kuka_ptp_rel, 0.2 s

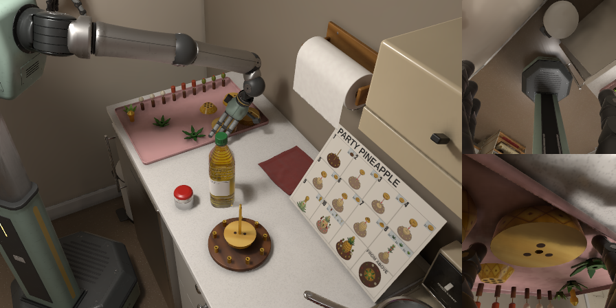R joints 65 56 -107 28 -69 51 -114, 445 -586 25, 2 47 -88, -100 4 0, 115, tips 0 -67 145, 23 102 130, 0 65 147, -23 102 130. L joints 123 19 -124 92 -66 30 -110, 570 124 309, 0 0 -100, 0 -100 0, 126, tips 0 76 145, 23 -74 147, 0 -74 147, -23 -74 147. Torso joints 921. Base. Camera -814 -1051 1113, 69 24 -68, 33 -94 0

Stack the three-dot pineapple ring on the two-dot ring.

R: PTP_REL {A1 -0.01, A2 0.03, A3 0.05, A4 0.03, A5 -0.02, A6 -0.03, A7 -0.02}
R: GRIP(109.4)
R: SET_thumb({thumb_x 0.0, thumb_y 4.0, thumb_z 0.0})
R: SET_middle({middle_x 0.0, middle_y -4.3, middle_z 0.1})
